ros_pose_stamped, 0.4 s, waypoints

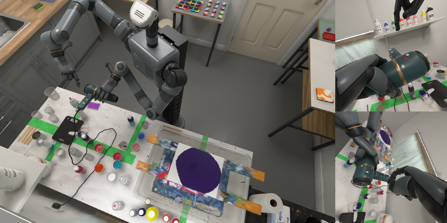R 504 -205 546, 36 -1 -93, -2 100 -1, 0, tips 36 77 94, 29 110 121, 6 40 65, -13 37 59. L 414 -106 396, 56 -16 -82, -76 -50 -42, 61, tips 19 -14 126, 28 -98 125, 6 -84 126, -16 -89 121. Base. Camera 539 622 1365, -32 -32 -89, -72 69 1
right_pose: {position: {x: 0.5037, y: -0.2051, z: 0.5459}, orientation: {x: -0.012, y: 0.983, z: -0.005, w: 0.184}}
right_gripper: {position: 0.0000}
right_thumb: {thumb_x: 0.0355, thumb_y: 0.0770, thumb_z: 0.0941}
right_index: {index_x: 0.0295, index_y: 0.1096, index_z: 0.1208}
right_middle: {middle_x: 0.0056, middle_y: 0.0404, middle_z: 0.0647}
right_ring: {ring_x: -0.0130, ring_y: 0.0374, ring_z: 0.0593}
left_pose: {position: {x: 0.4137, y: -0.1063, z: 0.3964}, orientation: {x: -0.814, y: 0.496, z: -0.293, w: 0.079}}
left_gripper: {position: 0.0607}
left_thumb: {thumb_x: 0.0189, thumb_y: -0.0137, thumb_z: 0.1256}
left_index: {index_x: 0.0283, index_y: -0.0983, index_z: 0.1254}
left_middle: {middle_x: 0.0056, middle_y: -0.0837, middle_z: 0.1261}
left_ring: {ring_x: -0.0164, ring_y: -0.0892, ring_z: 0.1209}
base: {forward: 0.0000, left: 0.0000, turn_left: 0.000}

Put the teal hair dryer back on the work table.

right_pose: {position: {x: 0.5469, y: -0.3234, z: 0.5541}, orientation: {x: 0.084, y: 0.978, z: 0.009, w: 0.190}}
right_thumb: {thumb_x: 0.0358, thumb_y: 0.0774, thumb_z: 0.0946}
right_index: {index_x: 0.0294, index_y: 0.1096, index_z: 0.1208}
right_middle: {middle_x: 0.0056, middle_y: 0.0400, middle_z: 0.0646}
right_ring: {ring_x: -0.0128, ring_y: 0.0375, ring_z: 0.0597}
left_pose: {position: {x: 0.4988, y: -0.1408, z: 0.3953}, orientation: {x: -0.809, y: 0.468, z: -0.331, w: 0.128}}
left_gripper: {position: 0.0454}
left_thumb: {thumb_x: 0.0251, thumb_y: -0.0628, thumb_z: 0.1125}
left_index: {index_x: 0.0262, index_y: -0.0664, index_z: 0.1275}
left_middle: {middle_x: 0.0056, middle_y: -0.0633, middle_z: 0.1195}
left_ring: {ring_x: -0.0167, ring_y: -0.0893, ring_z: 0.1209}
base: {forward: 0.0002, left: 0.0000, turn_left: 0.000}
